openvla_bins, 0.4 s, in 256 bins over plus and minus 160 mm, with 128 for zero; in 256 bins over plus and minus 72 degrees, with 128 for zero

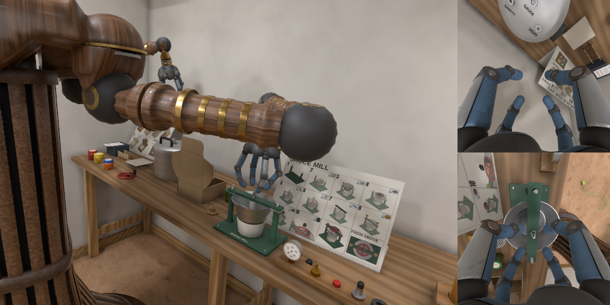R 96 113 912, -16 98 16, -98 -13 -16, 62, tips 0 -41 179, 41 0 179, 0 41 179, -41 0 179. L -334 -340 1528, 6 84 54, -66 44 -61, 69, tips 0 45 179, 45 0 179, 0 -44 179, -44 0 178. Base. Camera 1304, 8 -97 -25

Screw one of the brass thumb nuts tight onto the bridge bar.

133 88 129 131 139 125 59 128 133 127 123 128 127 128 122 127 133 128 127 128 128 128 128 128 128 90 128 128 128 128 128 128 128 128 128 128 128 128 128 128 128
